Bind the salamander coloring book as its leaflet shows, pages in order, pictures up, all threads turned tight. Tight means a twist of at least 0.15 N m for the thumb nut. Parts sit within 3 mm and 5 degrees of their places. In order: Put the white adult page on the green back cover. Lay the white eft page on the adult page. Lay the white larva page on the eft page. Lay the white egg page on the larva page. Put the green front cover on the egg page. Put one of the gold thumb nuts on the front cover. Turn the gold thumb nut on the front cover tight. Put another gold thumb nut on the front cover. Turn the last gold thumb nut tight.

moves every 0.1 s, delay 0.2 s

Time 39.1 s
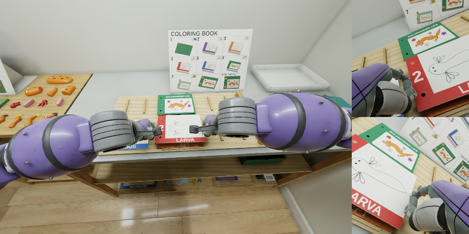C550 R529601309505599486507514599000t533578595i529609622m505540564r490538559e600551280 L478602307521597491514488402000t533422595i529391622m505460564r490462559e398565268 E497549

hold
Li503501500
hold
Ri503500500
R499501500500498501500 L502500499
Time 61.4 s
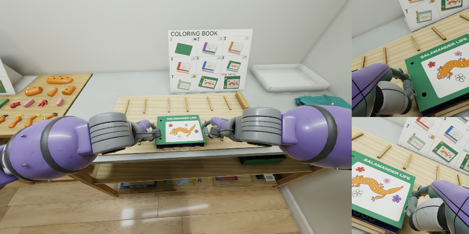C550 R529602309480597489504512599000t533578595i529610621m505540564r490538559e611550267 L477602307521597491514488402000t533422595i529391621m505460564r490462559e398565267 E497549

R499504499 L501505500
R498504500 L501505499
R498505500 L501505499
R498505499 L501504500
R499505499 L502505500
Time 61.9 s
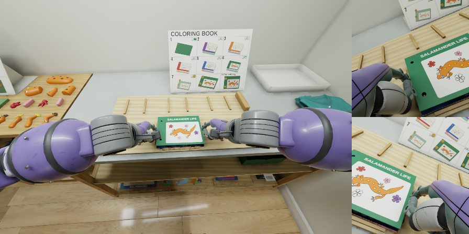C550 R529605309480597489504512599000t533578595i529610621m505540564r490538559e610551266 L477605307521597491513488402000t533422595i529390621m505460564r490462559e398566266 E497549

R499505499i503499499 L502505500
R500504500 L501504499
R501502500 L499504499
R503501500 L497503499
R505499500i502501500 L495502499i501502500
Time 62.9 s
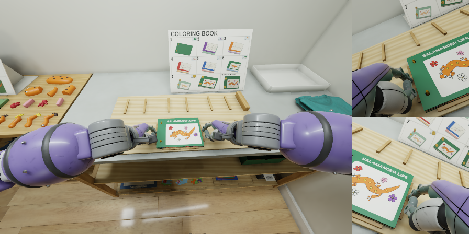C550 R531607309480597489503511599000t533578595i531610621m505540564r490538559e612550264 L475606307522597491512488401000t533422595i531391621m505460564r490462559e396566264 E497549

R500490500i499500500 L499490501
L500496500
hold
R500500500
hold
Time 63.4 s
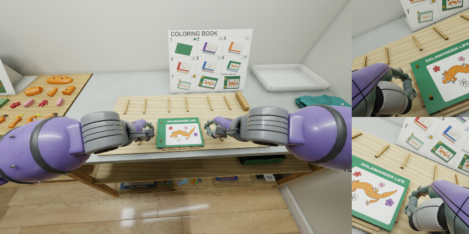C550 R532602309480597489503511599000t533578595i529610621m505540564r490538559e613548264 L475602307522597491512488401000t533422595i529390621m505460564r490462559e395564265 E497549

Rt499492510i499499501m500499506
Rt496470525i497498502m500502528r500500502
Rt490432531i496496502m500530554r500501504
Rt486424520i496496502m501553553r500501505
Rt486440505m501562532r500501504
Rt490467496m501542509r500502504
Rt495486496m501521500
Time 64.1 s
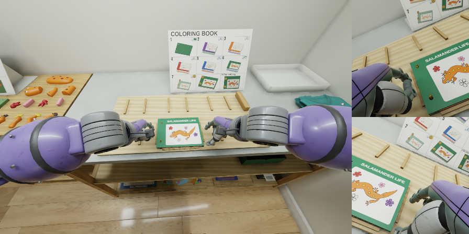C550 R532602309480597489503512599049t525521627i525607624m505563616r490539562e613548264 L475602307521597491512488401000t533422595i529390621m505460564r490462559e395564265 E497549

hold
hold
R502493500500501499500t500506501i500494501m500496500 L494498508
R506486500501501498500t500511501i500489501m500490500 L488496516501500500500
R516484501502501497500t500516501i500486501m500487500 L481494525503500501500e490486497
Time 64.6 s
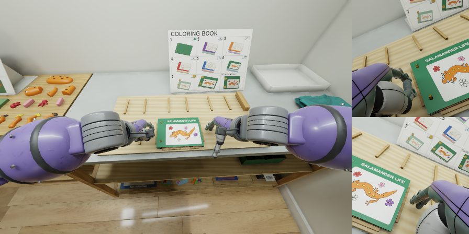C550 R532602309480597489503512599096t515488623i524606624m507606625r490540566e613548264 L475602307522597491512488401000t533422595i529390621m505460564r490462559e395564265 E497549

R526489502502501497500t500513500i500488500m500488500 L477493529507500502500
R535494502502501496500t500513500i500488500m500488500 L470491530514501504500
R540498502502501496500t500514500i500489500m500488500 L464489528521502505500
R544499503502501496500t500509500i500488500m500488500 L458488524525502506500
R545499503502501496500t500506500i500489500m500488500 L456489520526502506500
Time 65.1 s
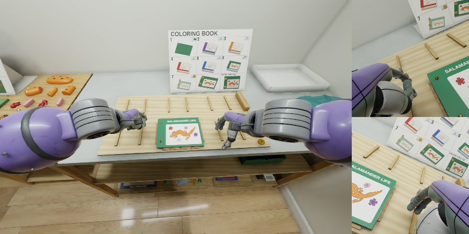C550 R542596309485599492505509599067t515507624i524588625m507590625r490541566e617543257 L465599319519598500511498401000t533422595i529390621m505460564r490462559e390559262 E497549

R545499503502501496500t500503500i500495500m500495500 L454489517526502506500
R546500503502501495500i500497500m500495500 L452488516526502506500
R545500503502502495500t500503500 L452488514526502506500
R541500502502502496500t500501500i500498500m500499500 L454490514525502506500e489483471
R536502502502501496500t501510499i500494499m500495499r500500498 L459492512522502506500
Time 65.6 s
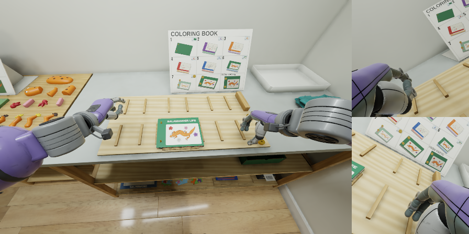C550 R565596311492600496508505600043t515517624i524575626m507576625r490541566e624532240 L442592332509590543505542410000t533422595i529390621m505460564r490462559e378551243 E497549

R530505502502501496500t500501500i500499500m500499500r500499500 L464493511519502505500
R518509501501501496500t500508499i500496499m500495499r500500499 L473495509514501503500
R510512501501501497500t500497500i500503500m500502500r500500501 L480496507511501502500
R503509501 L489498504
R501503500t500496501m500503501 L496499501502500501500
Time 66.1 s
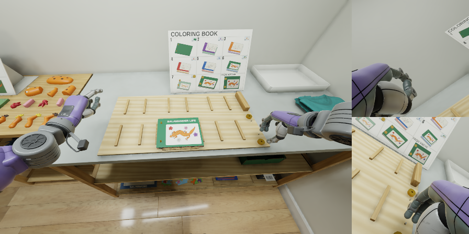C550 R581598312498600499510501600034t515523624i524571625m507572625r490540565e625527231 L423588338505571570498570429000t533422595i529390621m505460564r490462559e375546232 E497549

hold
hold
R498503499t500501500i500499500m500498500
R498507499t500506499
R498511499t500501500
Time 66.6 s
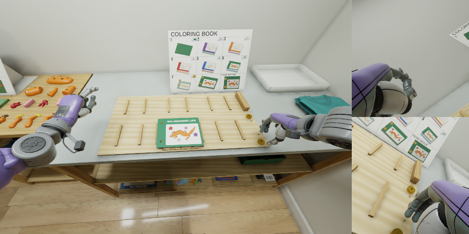C550 R583600312500600500510500599038t515520625i524573625m507574625r490540566e625527231 L419586340504566575496575434000t533422595i529390621m505460564r490462559e375546231 E497549

R499512499
R500512500
R501511500
R500510500
R500507500
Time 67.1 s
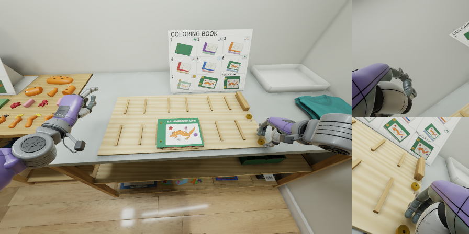C550 R582605312500600500510500599035t515522624i524572625m507572625r490540566e625529233 L419586340504566575496575434000t533422595i529390621m505460564r490462559e375546231 E497549

R500504500
R500502500
hold
hold
hold
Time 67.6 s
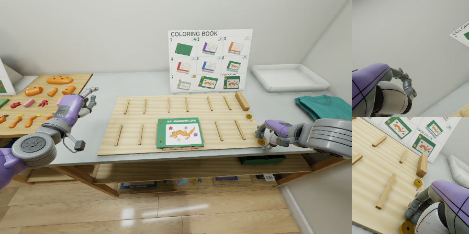C550 R582609311500600500510500599035t515522625i524572625m507572625r490540566e625530234 L419586340504566575496575434000t533422595i529390621m505460564r490462559e375546231 E497549

Rt500505500i500496500m500495500
hold
Rt500505500i500496500m500495500
Rt500505500i500496500m500495500
Rt500505500i500496500m500495500
Rt500505500i500496500m500495500
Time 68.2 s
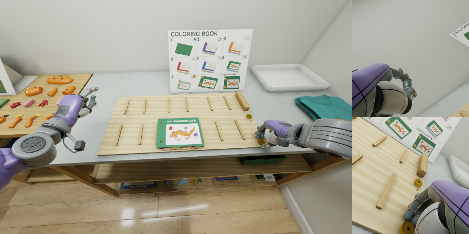C550 R582609311500600500510500599026t515527625i524568625m506567625r490540566e625530234 L419586340504566575496575434000t533422595i529390621m505460564r490462559e375546231 E497549

Rt500499500i500496501m500499500
Ri500496500
Rt500502499i500499500m500499499
Rt500509498i500499499m500496499r500500499
Rt501515497i499498499m500494498r500500497
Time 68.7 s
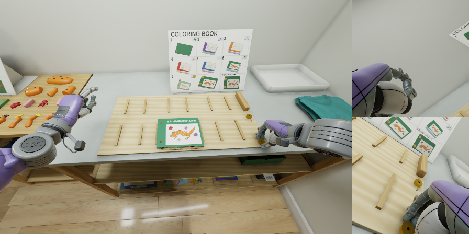C550 R582609311500600500510500599021t515527625i524563626m507564626r490540566e625530234 L419586340504566575496575434000t533422595i529390621m505460564r490462559e375546231 E497549

Rt501513497i499496499
R500499500t501511497r500500497
R500498500r500500497
R500495500m499493497
R500490500t500510497r500500497
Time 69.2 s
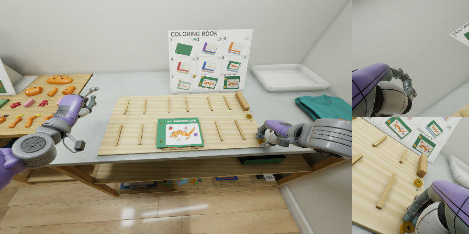C550 R582608311500600500510500599018t516531624i524563626m507563626r490540562e625530234 L419586340504566575496575434000t533422595i529390621m505460564r490462559e375546231 E497549

R500486500
R500484500r500501497
R500486500
R500489500
R500493500r499501498
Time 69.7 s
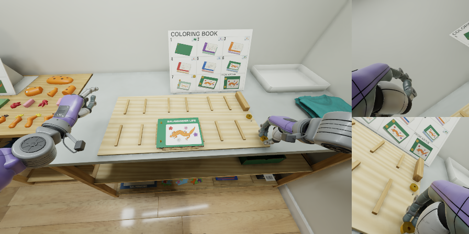C550 R582602311500600500511500599017t516531624i523563625m506563625r490541558e625528232 L419586340504566575496575434000t533422595i529390621m505460564r490462559e375546231 E497549

hold
hold
hold
R495494500500492500500e501501497
R488490500500482500500e500500495
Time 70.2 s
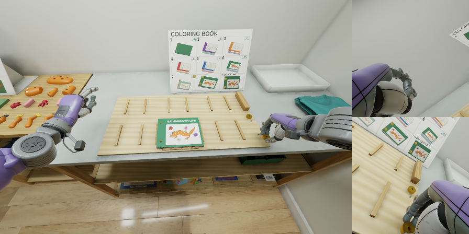C550 R582600311500600500510500599017t516531624i523563625m506563625r489542556e625527231 L419586340504566575496575434000t533422595i529390621m505460564r490462559e375546231 E497549

R477490500500470500500
R467495500500462500500
R455499500500457501500t499512497i499495498m500493497r500501500
R449500500500457501500t500513496m500492497
R446500500500458500500t500514496i499494498
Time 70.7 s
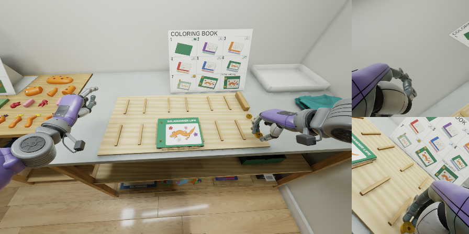C550 R571596311501600500466500594017t516531624i523563625m506563625r489542556e625527231 L419586340504566575496575434000t533422595i529390621m505460564r490462559e375546231 E497549

R444500500500456500500i500495499
R443501500500456500500e484525549
R445500500500457501500e478523552
R445500500500458501500e471522555
R445500500500457500500e464521557
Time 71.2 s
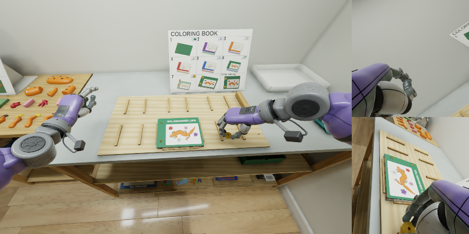C550 R543597312500600500410500544017t515531624i524562625m506563625r489543556e621538250 L419586340504566575496575434000t533422595i529390621m505460564r490462559e375546231 E497549

R445500500500458500500e456519557
R444500499500457500500e449517555
R445500499500458500500e442513551
R445500500501457500500e434509548
R445500500501457500500e428506542
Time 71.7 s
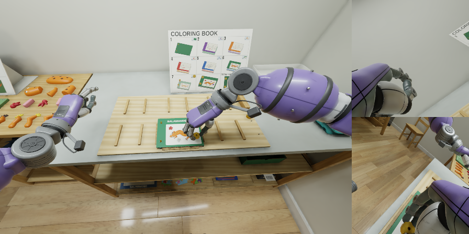C550 R518597312500600499403500477017t515531624i524562625m506563625r489543556e601548279 L419586340504566575496575434000t533422595i529390621m505460564r490462559e375546231 E497549

R447501500500457500500e424501535
R453502499500457500500e423498527
R461505499500458500500e428496518
R476510499501466500500e446498509
R488512500501475500500
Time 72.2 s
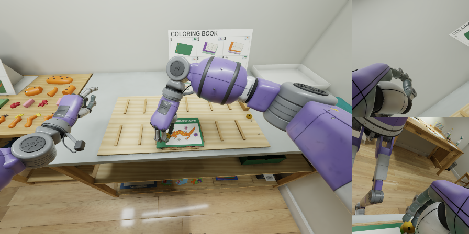C550 R489597312500600499452499412017t515531624i524562625m506563625r489543556e565551299 L419586340504566575496575434000t533422595i529390621m505460564r490462559e375546231 E497549

R496509500501486501500
R499504500
Rt500509498i499497499m500493498
R500500500500500499500
R500500500m500493497
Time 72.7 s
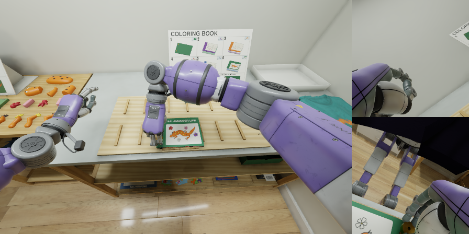C550 R484601312499600500481500402017t515531624i524562625m506563625r489543556e549551302 L419586340504566575496575434000t533422595i529390621m505460564r490462559e375546231 E497549

R500500500500500500500t500510497
hold
R501501501
R501502501
R501503500
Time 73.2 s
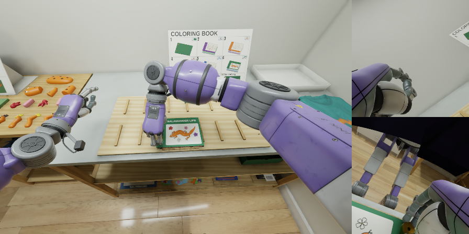C550 R484601312500600500481500402017t515530625i524562625m507563625r489543556e549551302 L419586340504566575496575434000t533422595i529390621m505460564r490462559e375546231 E497549

R500503500
R500503500
R500503500
R500504500
R500504500
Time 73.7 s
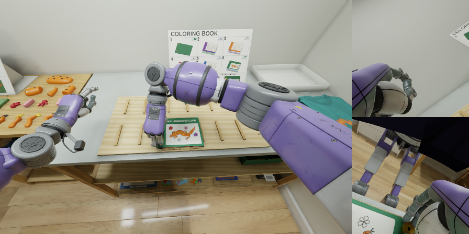C550 R485603312500600500481500402017t515530624i524562625m507563625r489543556e549551302 L419586340504566575496575434000t533422595i529390621m505460564r490462559e375546231 E497549

R499504500
R500503500
R500503500
Rt501513497i499497499
Rt501514496i499496498m499492497
R500500500t501515496
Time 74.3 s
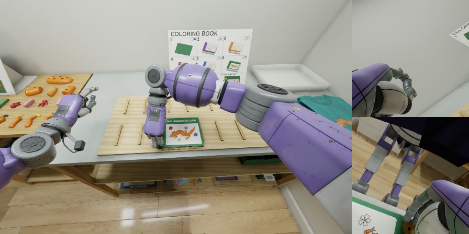C550 R485604312500600500481500402017t515530624i523561625m506562625r489543556e548552301 L419586340504566575496575434000t533422595i529390621m505460564r490462559e375546231 E497549

hold
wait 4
R500501500500508500500
R500501500500519500500
R500501499500536500500
R500501499500550500500t500513496i499496499e546509491
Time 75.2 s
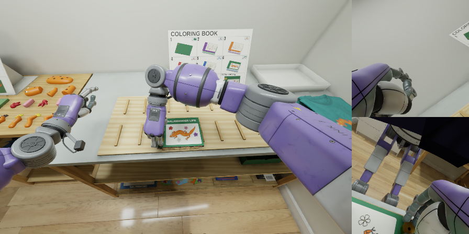C550 R485604312500600500477500403017t515531624i523562624m506563625r489543556e549552301 L419586340504566575496575434000t533422595i529390621m505460564r490462559e375546231 E497549

R500501499500557500500
R499501499500559500500
R499500500500558501500
R499501499500556501500
R499501499500554501500
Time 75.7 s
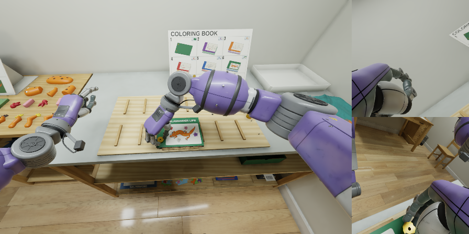C550 R484604312501600501413501451017t515530624i523562624m506562625r489543556e570556296 L419586340504566575496575434000t533422595i529390621m505460564r490462559e374546231 E497549

R499501499500553501500
R499501500500553501500
R499501500500556501500
R499501500500558500500
R499500501500560500500
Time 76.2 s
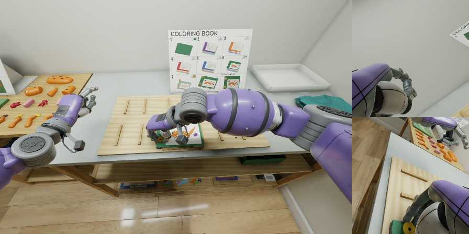C550 R484604311501600500406501535017t514530624i523561624m506563625r489543556e580560290 L419586340504566575496575434000t533422595i529390621m505460564r490462559e374546231 E497549

R499500501500560499500
R499501501501561499500
R499500500501549499500
R500500499500526499500e472507499
R500500499500508499500
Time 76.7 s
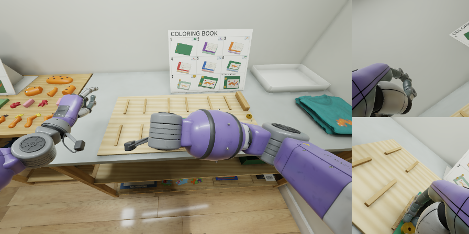C550 R484604312499600499490501599017t514530624i523561624m506563625r489543556e561574289 L419586340504566575496575434000t533422595i529390621m505460564r490462559e375546231 E497549

Rt503513497
Rt503511497i500498499m500492497
R500501500500499499500t501505499i500499500m500496499
R500501500500497499500t499500500i500499500m500499500
R500500500500493500500t499499500i500501500m500501500
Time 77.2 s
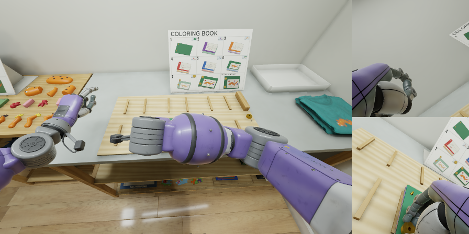C550 R484604312499600500513500599017t515531624i523562625m506563625r489543556e554576288 L419586340504566575496575434000t533422595i529390621m505460564r490462559e375546231 E497549

R500501500499488500500t499499500i500501500m500502500
R500501500499476500500t499498500i500502500m500502500
R501500499500459500500i500502500m500502500e541484502
R501500499500446500500
R502500500500441500500i499500500
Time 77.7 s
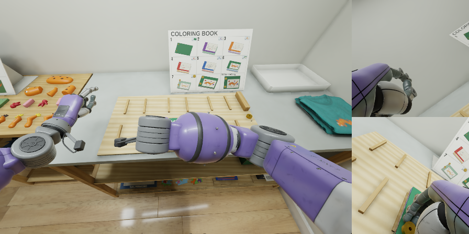C550 R483604312500600499494501600021t514528625i523563625m506565625r489543556e559575289 L419586340504566575496575434000t533422595i529390621m505460564r490462559e375546231 E497549

R501499500500440501500t500499500e541470501
R501499500499443501500r500499501
R501499500499444501500i501500500e516467509
R501499501499448502500r500499503
R501499502499450502500
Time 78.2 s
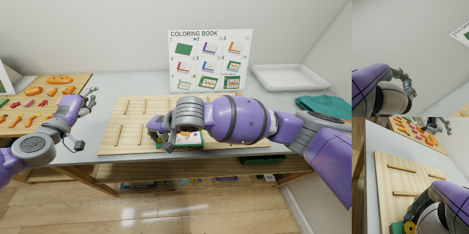C550 R484605311501600500418501558023t514527625i522564625m506567625r489543556e579561290 L419586340504566575496575434000t533422595i529390621m505460564r490462559e374546231 E497549

R501499502499448501500t501500500i500501500r500499505
R500499501500446501500i500502501r501499505
R500499501500444501500r501499505
R500500500499442500500i500501500
R500499500500441499500r500499502e445489515
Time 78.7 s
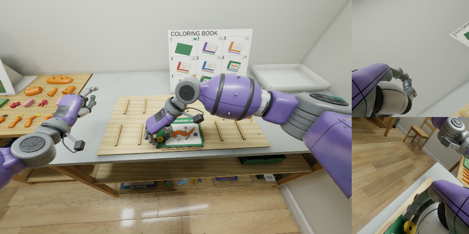C550 R485604311500600500408500461024t514527625i523565625m506567625r490541562e573554296 L419586340504566575496575434000t533422595i529390621m505460564r490462559e374546231 E497549

R499499500500443499500e445483512
R500499501500460499500i500501500r500500501
R500500501500482499500r500500501
hold
hold
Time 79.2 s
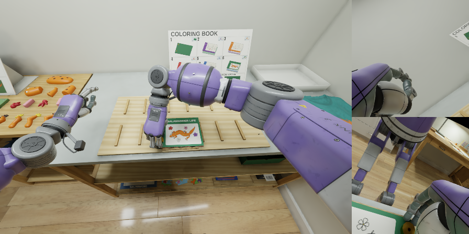C550 R484604312499600500477499403025t515527625i523566625m506567625r490540565e550550302 L419586340504566575496575434000t533422595i529390621m505460564r490462559e375546231 E497549

Rt500503500i500499500m500498500
R499499500500501500500t500506500i500496500m500495500
R499499500500502500500m500495500
R499499500500503500500t500501500i500496500m500495500
R500500499500503500500t500500499i500496500m500500499
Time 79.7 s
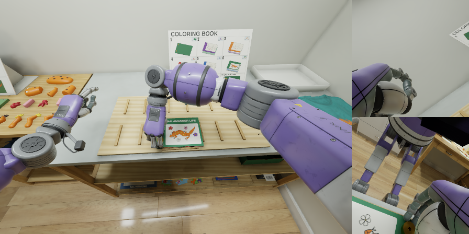C550 R484604312500600500480500402022t515529625i523566625m506565626r490540566e549550302 L419586340504566575496575434000t533422595i529390621m505460564r490462559e375546231 E497549

R500500499500505500500i500496500
R500500500500510500500t500507499i500500499m500497499
R500500501500519500500t501513497i500499499m500494498r500500498
R500500500500534500500t501511498m500494499r500500497e532503496
R500500500500549500500t502511497i499497499
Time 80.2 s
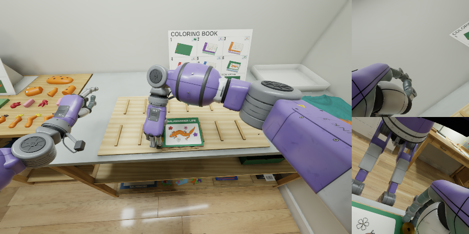C550 R484604312500600500471500404019t515529625i524562625m506564625r490540566e551551302 L419586340504566575496575434000t533422595i529390621m505460564r490462559e375546231 E497549

R500500500500556500500t502511497i499496499m500494498r500500497
R500500500500557501500t502513497i499495499r500500497e548500487
R500500500500556501500t502513496i499494498m500492497
R500500499500552501500t502514496r500500497
R500500499500549501500e521505489
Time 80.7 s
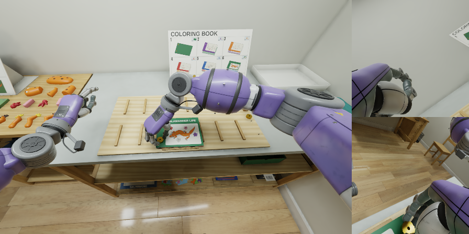C550 R484604312501600500411501455017t515531625i524563625m506563626r490540561e571552297 L419586340504566575496575434000t533422595i529390621m505460564r490462559e375546231 E497549

R500500499500548501500r500501497
R500501500500550500500
R499500500500554500500
R499500501500556500500r500501499
R499500501501559500500
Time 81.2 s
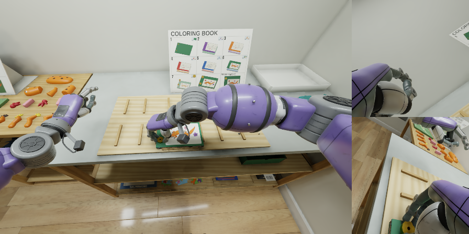C550 R484604312500600499409501541016t515531624i524562625m506562626r490541557e581555292 L419586340504566575496575434000t533422595i529390621m505460564r490462559e374546231 E497549

R499500501501559499500e454526503
R500500501501559499500r499501499
R500500501501550499500
R500500500500529499500e470510500
R500500500500511499500
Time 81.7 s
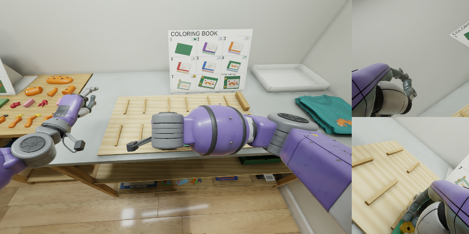C550 R484604312499600499476501597016t515531625i524562625m507562626r490542556e563568292 L419586340504566575496575434000t533422595i529390621m505460564r490462559e375546231 E497549

hold
hold
R500500500500498499500t501508498i499497499m500495498
R500500500500495499500t500501500i500499500m500499500
R500500500500491500500t500499500i500501500m500501500
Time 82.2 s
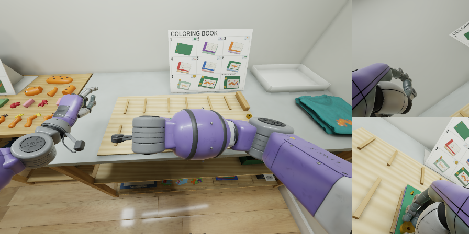C550 R484604312499600500512500599016t515531625i524562625m506562626r489543556e556571292 L419586340504566575496575434000t533422595i529390621m505460564r490462559e375546231 E497549

R500500500500484500500t500499500i500502500m500502500
R500500500500467500500t500498500i500502500m500502500
R500500500500451500500t500498500i500503500m500502500e546478500
R501500500500442500500t500497500i500502500m500502500
R501500500499441501500i500500499
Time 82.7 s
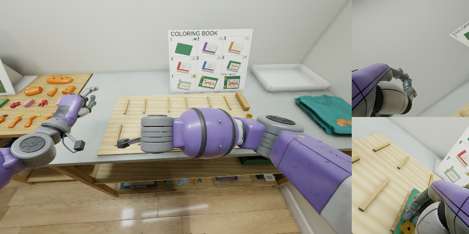C550 R484604312500600500486500599021t515529625i524564625m506565626r489543556e562568292 L419586340504566575496575434000t533422595i529390621m505460564r490462559e375546231 E497549

R501500500499443501500i500499500m500502499r500499503
R500499500499447501500i500500501r501498506e518467505
R500499500500449501500t500500499i500501501r501497507
R501499502500452501500r501499506
R501500501499452501500t500501500r500500504
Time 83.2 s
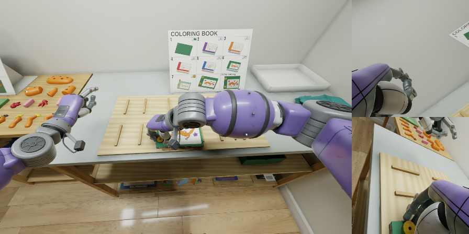C550 R484605311501600500409501542026t515526625i524565625m506567625r490542558e580555292 L419586340504566575496575434000t533422595i529390621m505460564r490462559e374546231 E497549

R500499501499451501500i500501500m500499500r500500503
R499499500499449501500
R499500499499446500500
R499500499500442500500e450499514
R499500500500441500500
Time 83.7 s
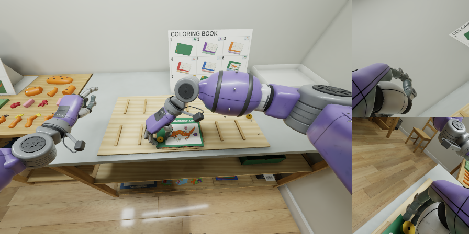C550 R484604312500600500405500468026t515526625i524567625m506567625r490540565e573550297 L419586340504566575496575434000t533422595i529390621m505460564r490462559e375546231 E497549

R500500500500443499500e445488510
R500499500500462499500
R500499500500483499500
hold
hold
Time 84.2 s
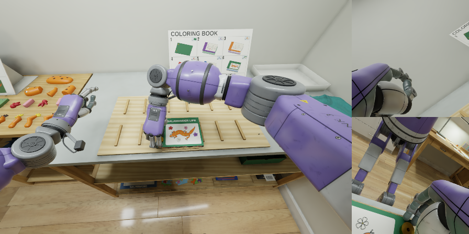C550 R484604312499600499478499403026t515526625i524567625m506567625r490540566e550547302 L419586340504566575496575434000t533422595i529390621m505460564r490462559e375546231 E497549

hold
hold
R500500501501501500500t500506499i499495500m500496500
R500501501
R500501501500502500500t500506500i500495500m500496500
R500501500500503500500t500499500i500499500m500495500
